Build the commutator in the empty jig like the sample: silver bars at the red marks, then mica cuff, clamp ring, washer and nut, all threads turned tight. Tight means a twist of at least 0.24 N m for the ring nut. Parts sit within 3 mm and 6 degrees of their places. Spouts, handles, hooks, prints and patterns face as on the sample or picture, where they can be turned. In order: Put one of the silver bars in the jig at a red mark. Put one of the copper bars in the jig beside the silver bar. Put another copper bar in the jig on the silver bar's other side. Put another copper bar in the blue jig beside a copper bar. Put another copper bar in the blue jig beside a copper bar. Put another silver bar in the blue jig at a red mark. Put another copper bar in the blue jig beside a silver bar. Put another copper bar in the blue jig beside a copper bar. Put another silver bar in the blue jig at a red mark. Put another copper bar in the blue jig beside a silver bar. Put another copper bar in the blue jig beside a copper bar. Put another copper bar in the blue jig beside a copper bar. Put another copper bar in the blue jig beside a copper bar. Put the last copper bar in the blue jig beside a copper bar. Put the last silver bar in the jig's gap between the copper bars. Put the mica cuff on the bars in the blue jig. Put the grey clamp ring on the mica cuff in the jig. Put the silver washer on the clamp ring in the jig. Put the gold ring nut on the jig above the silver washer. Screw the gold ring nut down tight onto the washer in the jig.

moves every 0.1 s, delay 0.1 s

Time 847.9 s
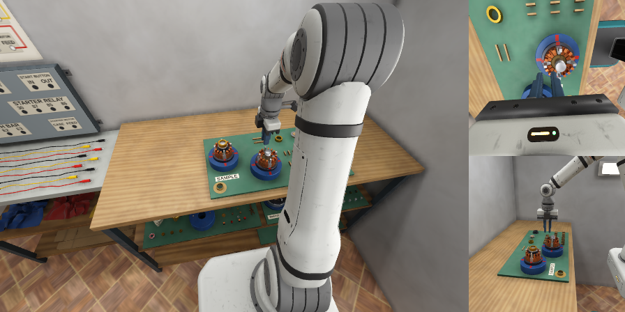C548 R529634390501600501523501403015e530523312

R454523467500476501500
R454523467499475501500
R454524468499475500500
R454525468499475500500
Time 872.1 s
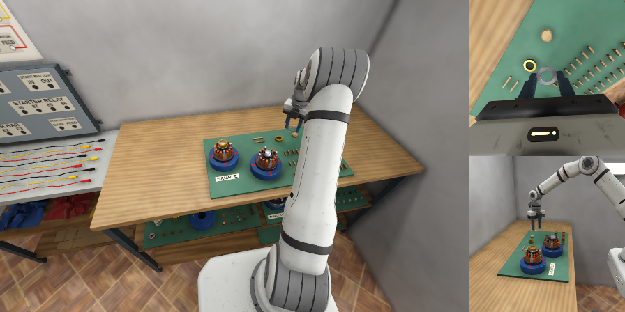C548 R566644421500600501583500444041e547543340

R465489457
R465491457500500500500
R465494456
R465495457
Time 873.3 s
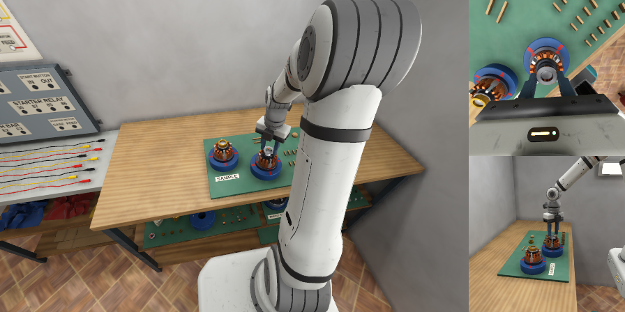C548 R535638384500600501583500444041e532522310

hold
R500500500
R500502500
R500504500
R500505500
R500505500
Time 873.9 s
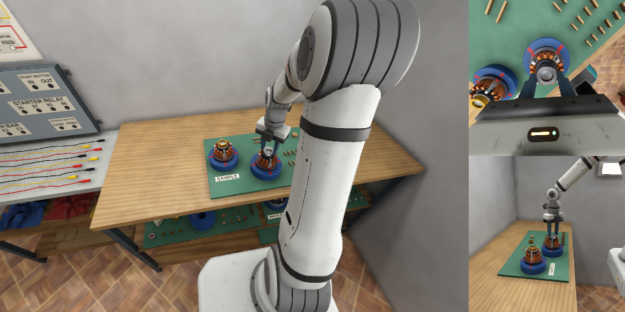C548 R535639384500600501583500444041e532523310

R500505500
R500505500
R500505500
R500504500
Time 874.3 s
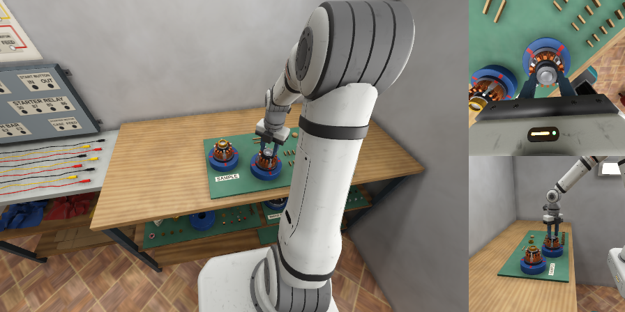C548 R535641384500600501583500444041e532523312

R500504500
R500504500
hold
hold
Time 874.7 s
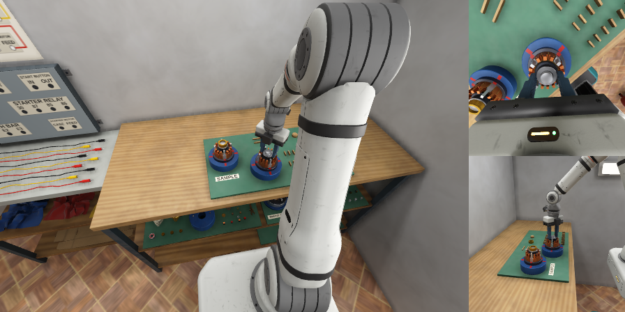C548 R535643384500600501583500444041e532524313

R500500500
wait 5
R500500500500500500510
R500500500501500500507
hold
R500500500500500500500
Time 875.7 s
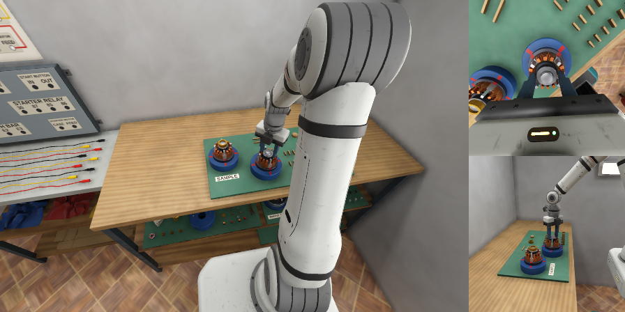C548 R535643384500600501583500444048e532523312

R500497500
R500491500
R500480501
R501468502500499500500
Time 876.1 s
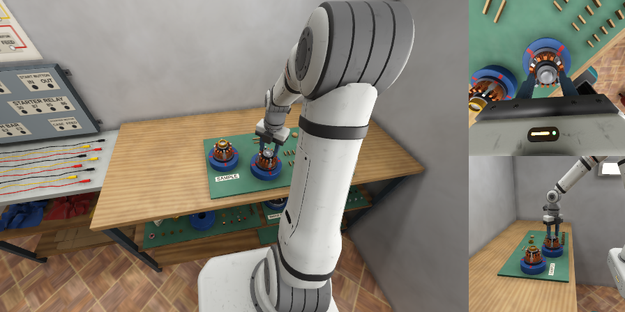C548 R535641384500600501583500444048e532523312

R506473512500490500500
R514491529500477500500
R520511542500466500500
R520520543500462501500
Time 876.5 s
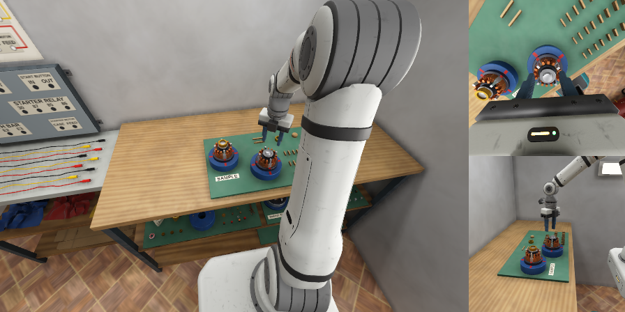C548 R538633392500600501593500462048e533523311

R518521538500461500500
R517521535500462500500
R516522535500461500500
R516522534501461500500
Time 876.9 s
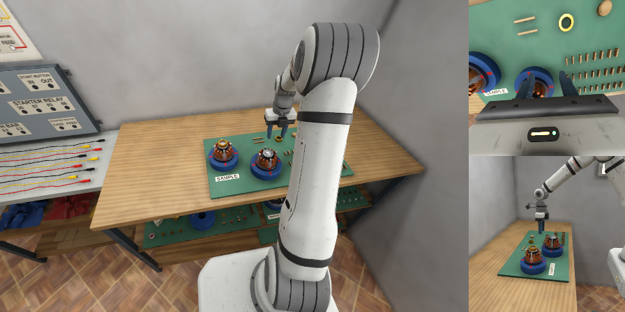C548 R546642407499600500599500515048e537531327

R517523534501461500500
R517525535501462500500
R516528534500464500500
R515528531500467500500
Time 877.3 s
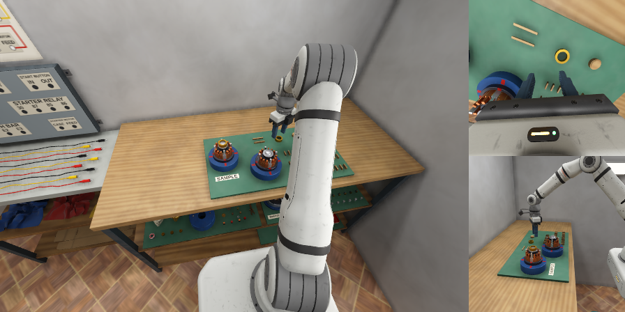C548 R553652421499600500577500564048e541542341

R512525524501475500500
R507519514501486500500
R503511506
hold
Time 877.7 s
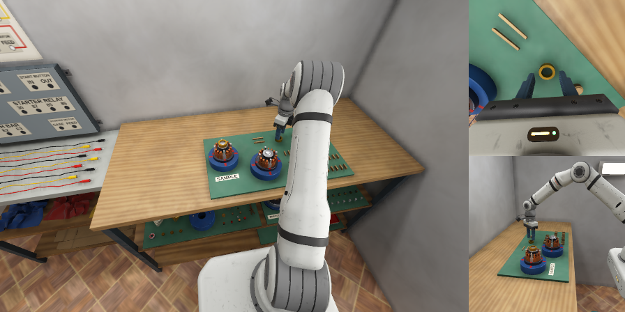C548 R557661429499600500554501584048e544554350

R500501500
hold
hold
R499501500500499499500
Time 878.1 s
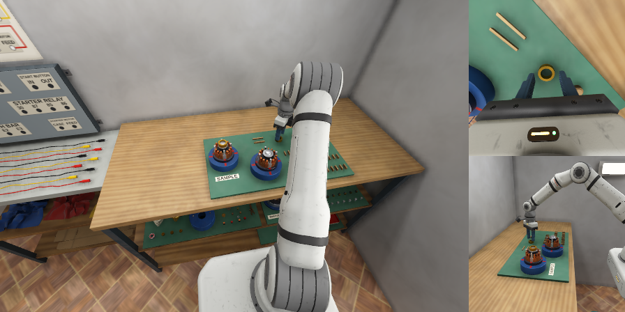C548 R557662430499600500554500584048e544554351

R499504500
R499508500
R499511499
R499511499
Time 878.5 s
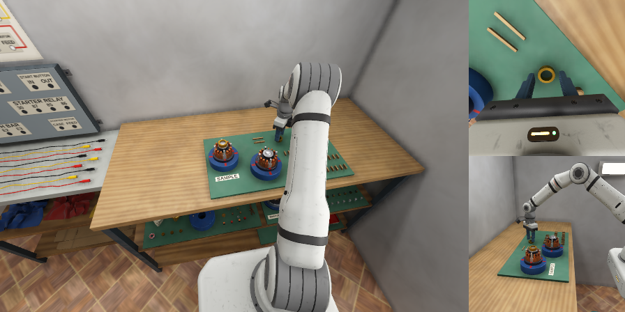C548 R557664430500600500554500584048e544555352

R499509500
R500505500
hold
hold
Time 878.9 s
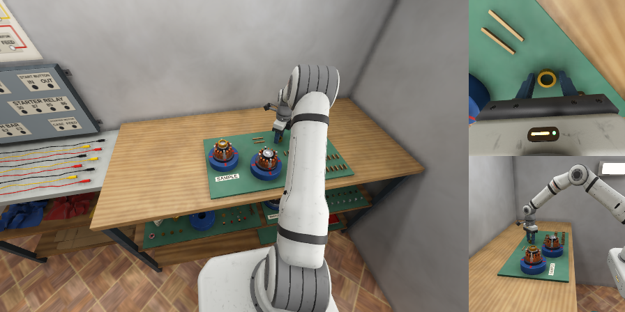C548 R556667430500600500554500584048e544557353

hold
R500499500500500500460
R500499500500500500460
R500499500500500500460
R500500500500500500460
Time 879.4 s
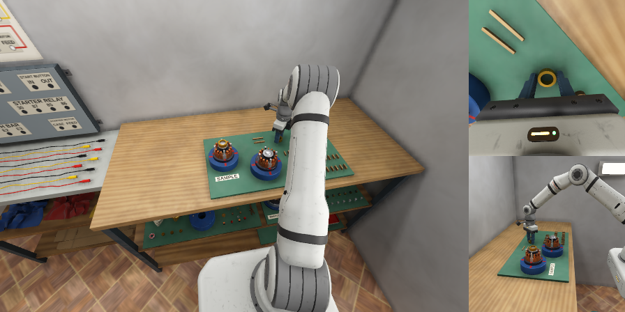C548 R556667430500600500554500584040e544557353

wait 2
R500499500
R500494499500497500500
R499486498500492500500
R497474494500484500500
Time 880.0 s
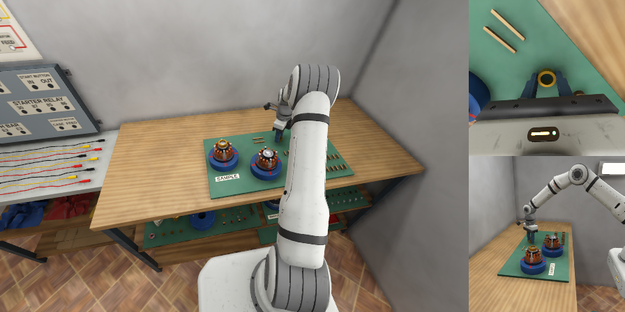C548 R556666429500600500551500586035e544556352

R495464488500476500500
R491460479500468500500
R487461472500463500500
R484467466500461500500
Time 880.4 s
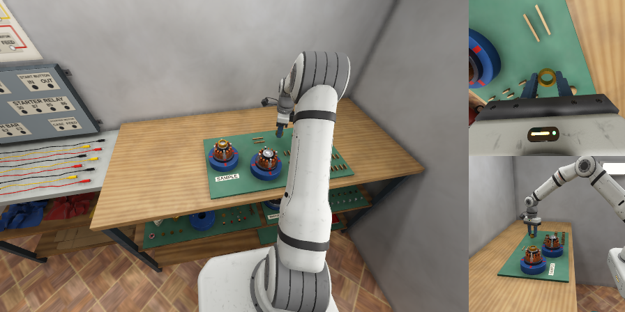C548 R554652424501600501517499599035e542547345

R483473464500461500500
R482479461499460500500
R481483460499460500500
R480487457499461500500
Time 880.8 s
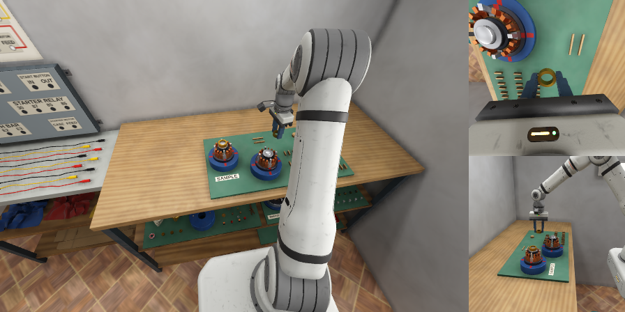C548 R546641409501600501462500592035e538534331

R479490455500462501500
R479493455500465501500
R481495459500470500500
R486498470500481500500
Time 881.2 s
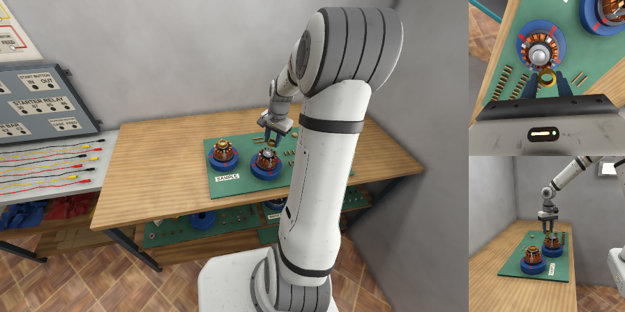C548 R539638393500600501425499566035e534525316

R491501481499491500500
R497502491
R499500497
hold
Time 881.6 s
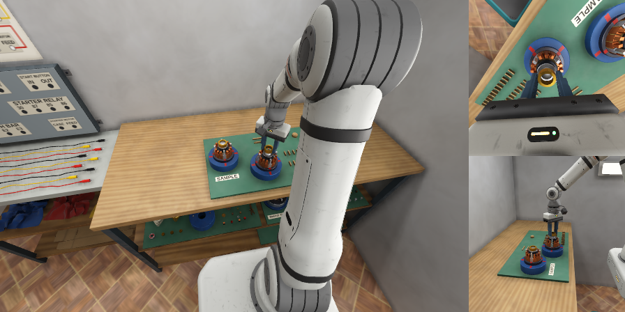C548 R535638384500600501414500551035e532522309

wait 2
R500501500
R500502500
R500504500
R500505500501500500500
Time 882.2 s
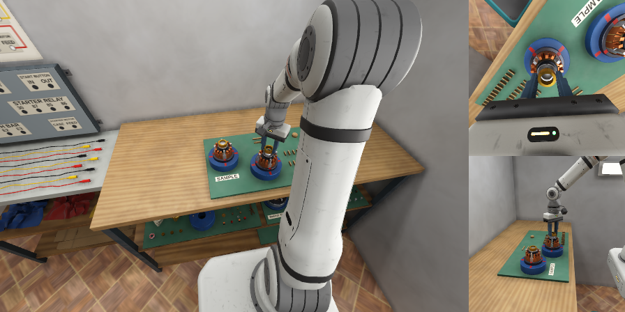C548 R535638384500600501414500551035e532522310

R500505500
R500504500
R500503500
hold
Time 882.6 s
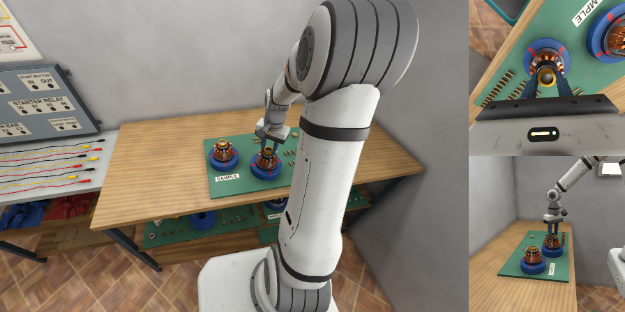C548 R535640384501600501414500551035e532523311

hold
R500500500
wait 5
R500500500500512500500
R500500500500526501500
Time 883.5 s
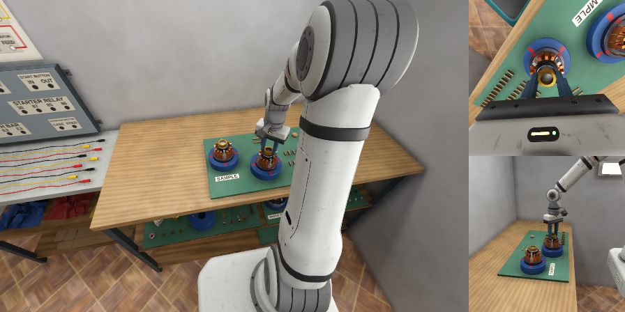C548 R535640384500600501415500552035e532523310

R500500500500540501500
R500500500500549500500
R500500500500554500500
R500500500500555501500
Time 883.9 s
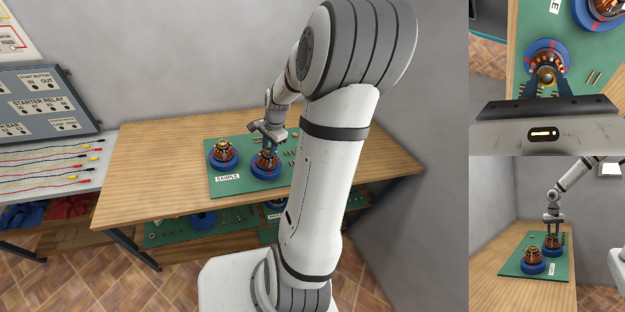C548 R534640384500600501458499591035e532523311

R500500500500555500500
R500500500500556500500
R500500499500556500500
R500500499500556500500
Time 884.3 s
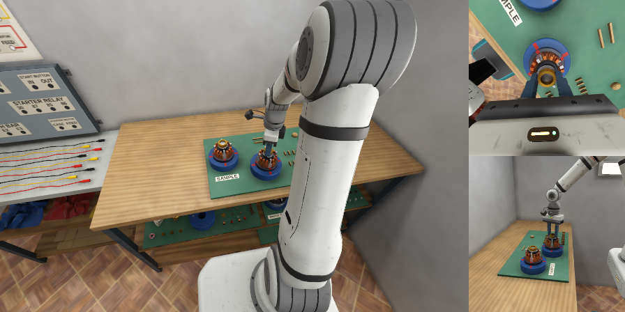C548 R534640384500600501534499594035e532523311

R500500499500555500500
R500500499501555500500
R500500498501555500500
R500500498500556500500
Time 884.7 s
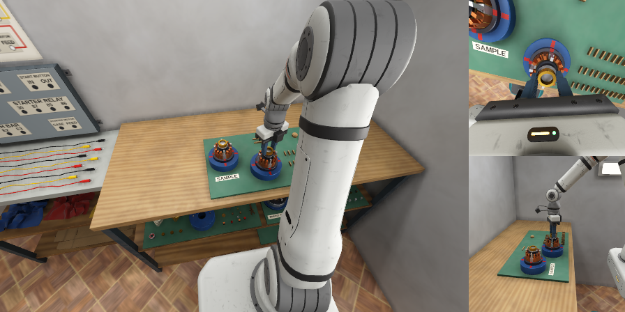C548 R534640384500600501585499552035e532523311

R499500498500556500500
R499500498500556501500
R499500498500555501500
R499500498500555501500
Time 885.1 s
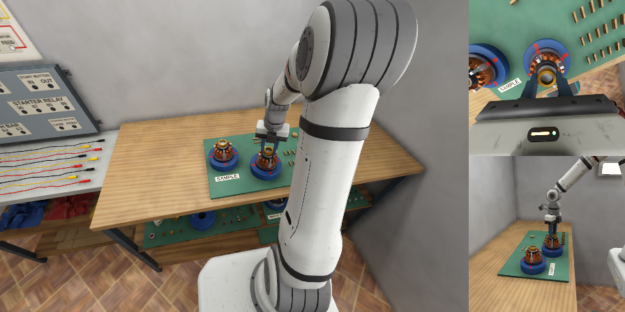C548 R535640384501600502597500477035e532523310

R499500498500555501500
R498500498500556501500
R498500499500556501500
R498500499500555501500
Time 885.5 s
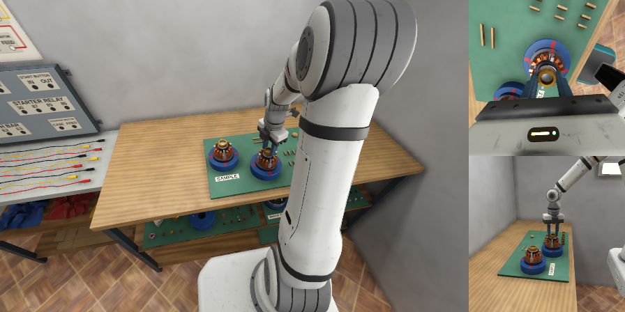C548 R535640384501600501544501410035e532523311

R498500499501555501500
R498500499501556501500
R498500499501556501500
R498500500501555501500
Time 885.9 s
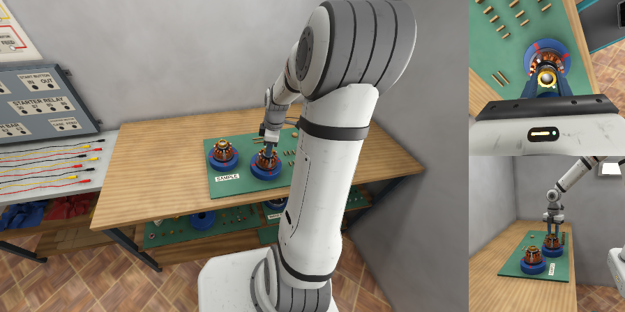C548 R535640384501600501469501405035e532523311

R498500500501555501500
R498500500501554501500
R498500500501546501500
R498500500500535500500
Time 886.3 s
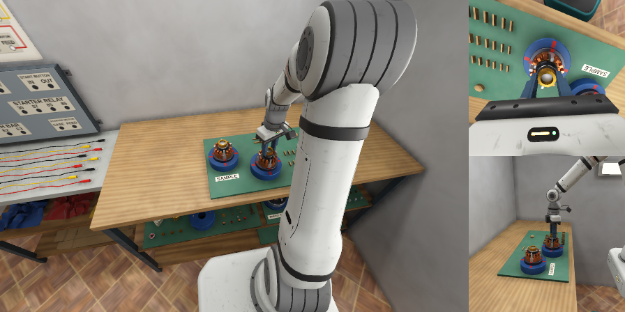C548 R535640384500600501412501453035e532523311

R499500500500520500500
hold
hold
hold
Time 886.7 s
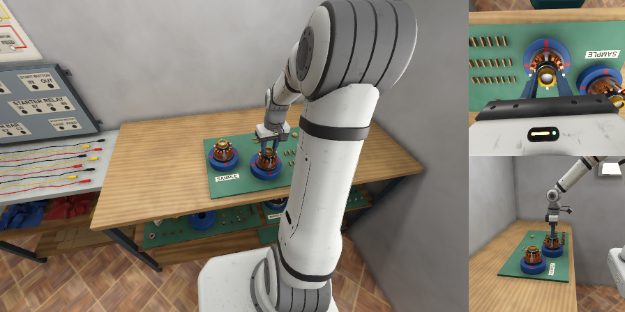C548 R535640384500600501403501475035e532523311

R499500500500500500510
R499500500500500500508
hold
hold
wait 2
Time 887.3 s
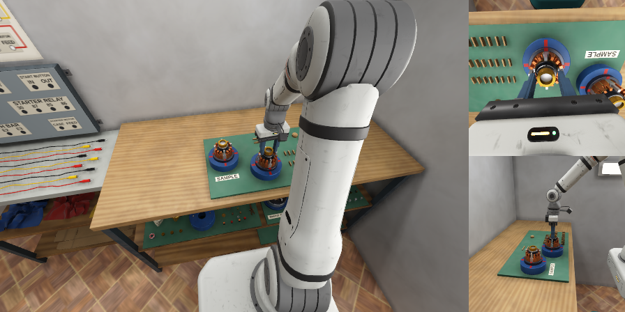C548 R535640384500600501403501476043e532523311

R500500500500493500500
R500500500500482500500
R500500500500468500500
R500499500500455500500
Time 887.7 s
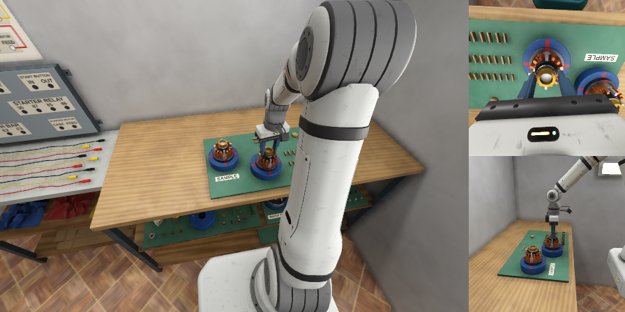C548 R534640384500600501406501465043e532523311

R500499500500448500500
R500500500500445500500
R500500500500444500500
R500500500500444500500
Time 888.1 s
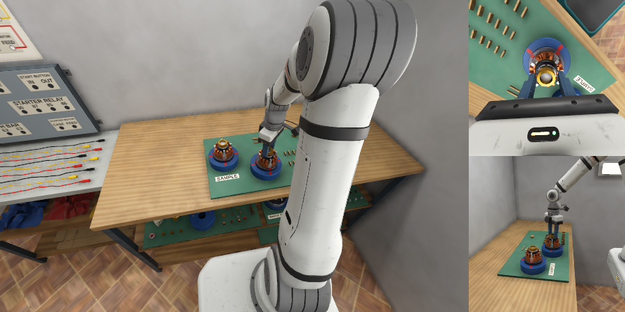C548 R534640384500600501449501414043e532523311

R500500500500445500500
R500500500500445500500
R500500500500444500500
R500500500500444500500
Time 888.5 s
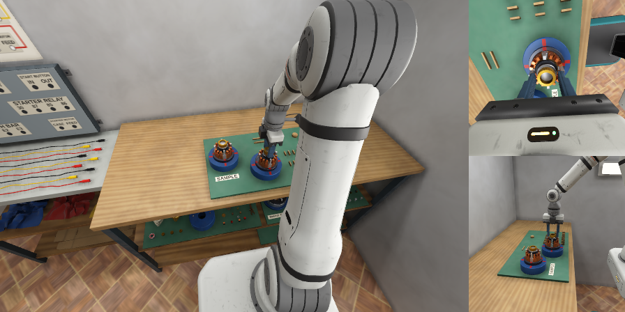C548 R534640384500600501525501403043e532523311

R500500500500444500500
R500500500500444500500
R500499500500445499500
R500499500500445499500
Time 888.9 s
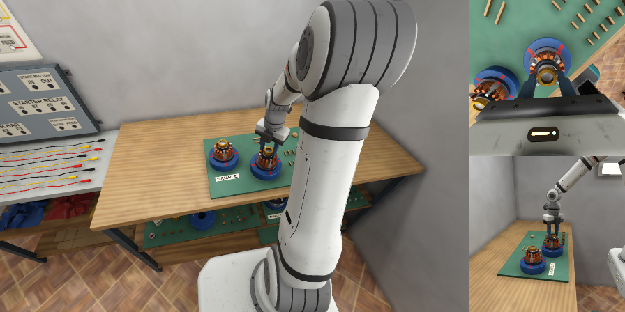C548 R534641384500600501586501449043e532523311

R500500500500444500500
R500500500500444500500
R500500500500444500500
R500499500500444499500
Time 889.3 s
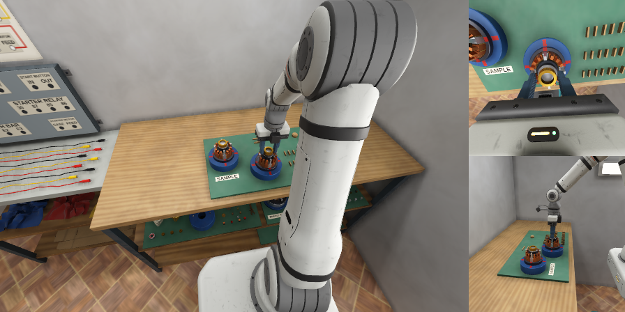C548 R534640384500600501597500524043e532523311

R500500500500445499500
R500500500500445500500
R500500499500444500500
R501500500500444500500
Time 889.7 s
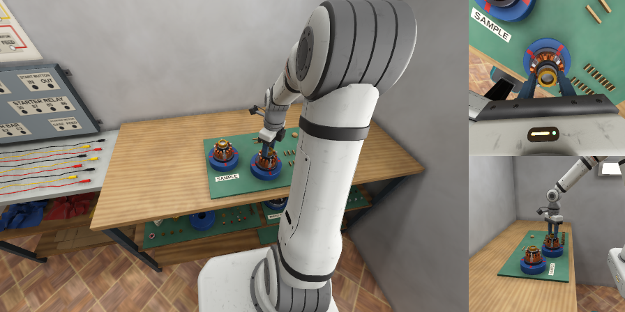C548 R534640384500600501552499586043e532523311

R500500500500444499500
R500500500500445500500
R500500500500450500500
R500499500500459500500
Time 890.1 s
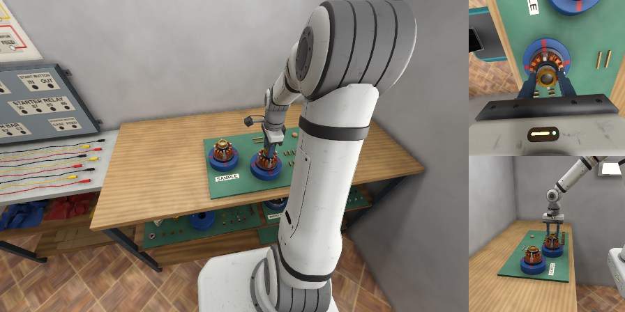C548 R534640384500600501486499599043e532523311

R500499500500472500500
R500500500500487500500
hold
R500500500
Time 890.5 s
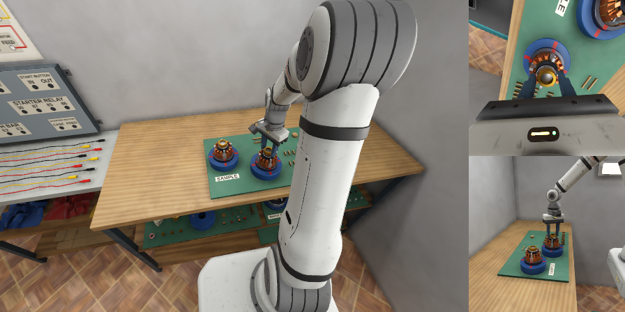C548 R535640384500600501439499579043e532523311

hold
R500499499500500500460
R500500500500500500460
R500500500500500500460
R500500500500500500464
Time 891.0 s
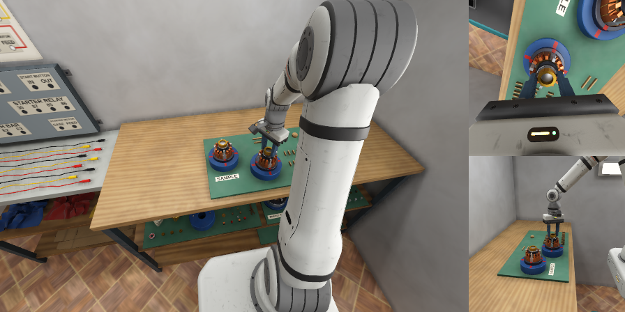C548 R534640384500600501439499579036e532523311

hold
hold
R500500500500507500500
R500500500500518500500
R500500500500532500500
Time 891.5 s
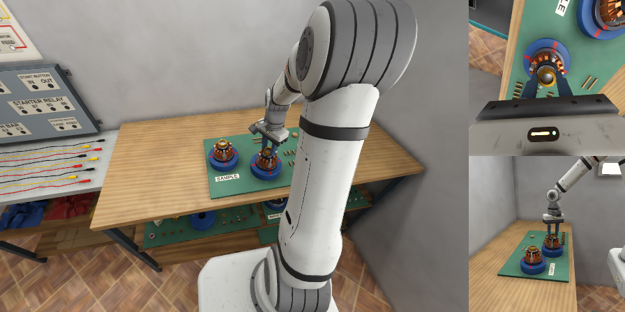C548 R534640384500600501441499581035e532523311

R500500500500545500500
R500500500500553500500
R500500500500555500500
R500500499500555500500
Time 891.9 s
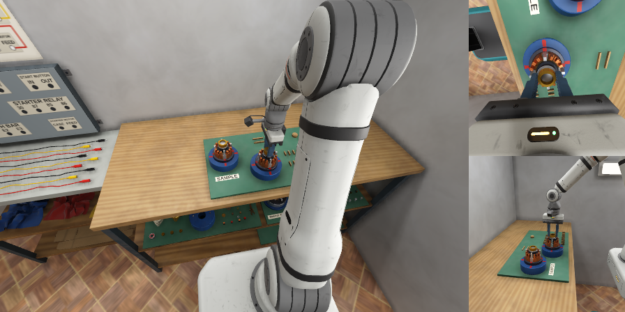C548 R534640384500600501484499599035e532523311

R500500499500556500500
R500500499500556500500
R500500499500556500500
R500500499500556500500
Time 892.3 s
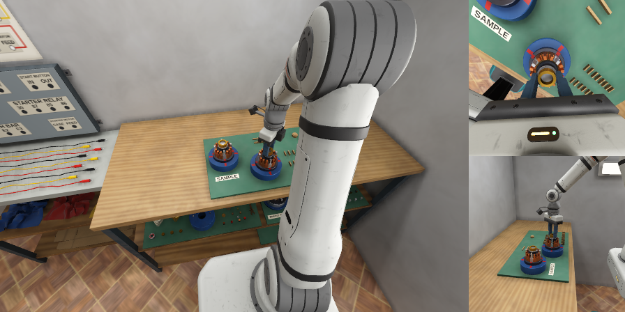C548 R534640384500600501566499575035e532523311

R500500499500556500500
R500500498500556500500
R499500498501556500500
R499500498500556500500
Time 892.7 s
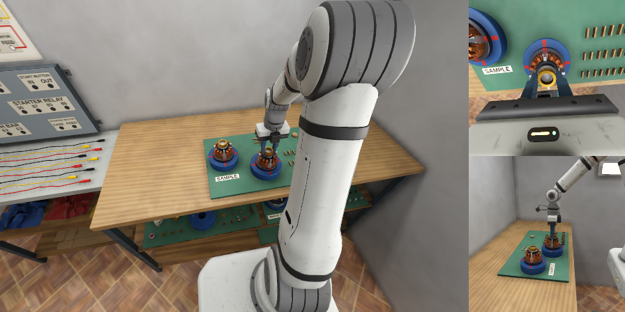C548 R535640384500600501600500507035e532523311

R499500498500556501500
R499500498500556501500
R499500498500556501500
R498500499500555501500
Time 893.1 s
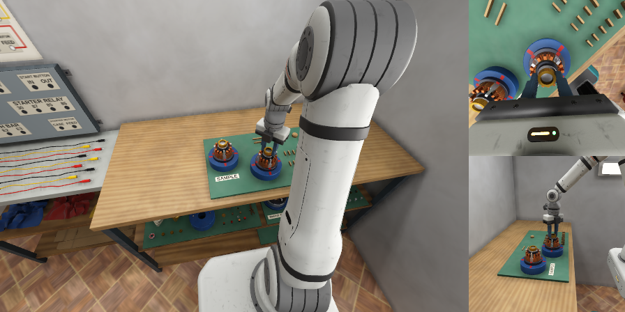C548 R535641384501600502575501434035e532523311

R498500499500556501500
R498500499500556501500
R498500499500556501500
R499500500500556501500
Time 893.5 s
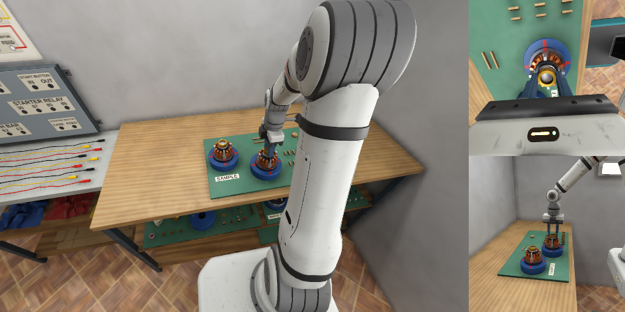C548 R535641384501600501507501400035e532523311

R499500499500556501500
R499500499500556501500
R499500499500555500500
R499500499500550500500
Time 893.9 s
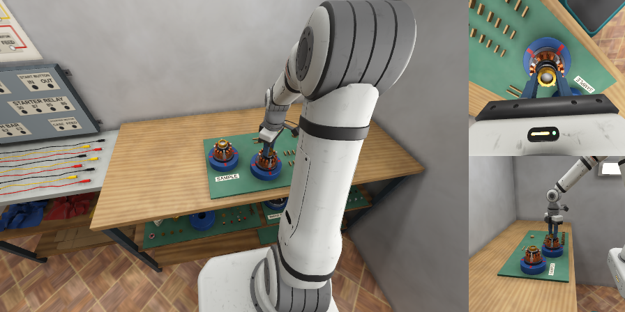C548 R535641384500600501442501418034e532523311

R499500499500541500500
R499500499500528500500
R499500499500513500500
hold
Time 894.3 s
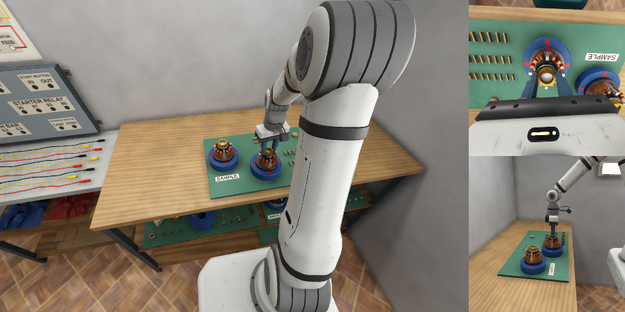C548 R535641384500600501404501473034e532523311

hold
R500500500500500500500
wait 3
R500500500500500500510
R500500500500500500509
hold
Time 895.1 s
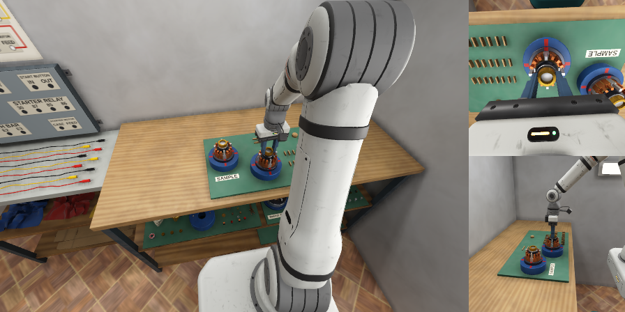C548 R535641384500600501403501477034e532523311

hold
R500499500500499500500
R500500499500490500500
R499500499500478500500
